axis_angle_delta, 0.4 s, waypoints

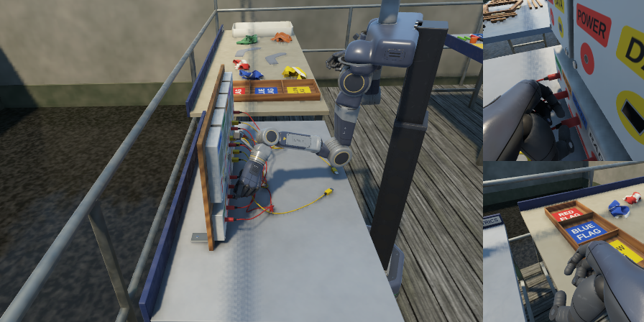R 301 -456 244, 23 57 -79, 94 -34 3, 15, tips 17 26 106, 17 68 108, 6 43 74, -10 40 66, -22 39 60. L 387 542 80, 46 25 -85, 43 -90 -4, 5, tips 16 -33 106, 18 -61 109, 7 -45 63, -11 -43 56, -22 -42 51. Base. Camera -81 1372 809, 39 -75 -53, -90 -44 -3

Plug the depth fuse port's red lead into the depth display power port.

right position: -0.1 0.0 0.0; rotation: 0.70 -0.71 -0.03 0.1; thumb: 0.0 0.0 0.1; index: 0.0 0.0 0.0; middle: 0.0 0.0 0.0; ring: 0.0 0.0 0.0; little: 0.1 0.1 -0.1
left position: -3.6 -4.7 5.6; rotation: -0.08 0.05 -1.00 0.9; gripper: 1.3; thumb: 0.1 0.5 0.1; index: -0.1 -0.6 -0.1; middle: 0.0 0.1 0.9; ring: 0.0 0.2 0.7; little: 0.1 0.3 0.7
base: 0.0 0.0 0.0
